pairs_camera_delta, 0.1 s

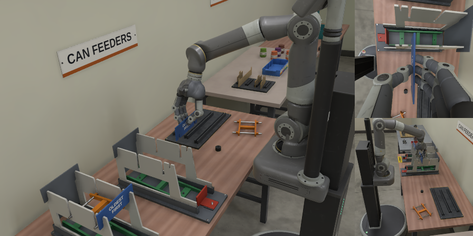R 39 6 1385, -17 93 32, -83 -31 46, 0, tips 0 -12 175, 30 9 178, 0 9 178, -30 9 177. Base. Camera 1748, -7 -88 -46

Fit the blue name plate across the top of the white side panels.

position x=-15 y=+12 z=-49 rotation rx=-0.3 ry=-0.1 rz=+0.1 thumb thumb_x=+0 thumb_y=+28 thumb_z=-17 index index_x=+0 index_y=-15 index_z=-7 middle middle_x=+0 middle_y=-19 middle_z=-9 ring ring_x=+0 ring_y=-15 ring_z=-7 | base forward=+0 left=+0 turn_left=+0.0
